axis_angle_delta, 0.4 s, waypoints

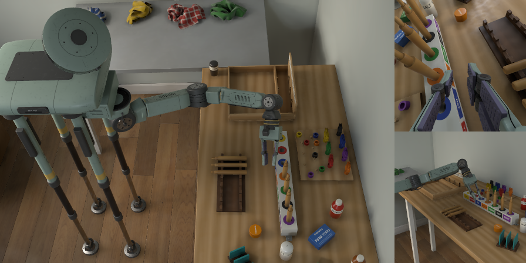R 863 -169 101, -5 -71 -70, -93 29 -23, 25. Base. Camera 718 -1300 1680, -8 63 -77, 100 4 -7

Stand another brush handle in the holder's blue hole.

position: -5.5 -0.1 0.2; rotation: 0.58 -0.58 -0.58 24.8
base: 0.0 0.0 0.0
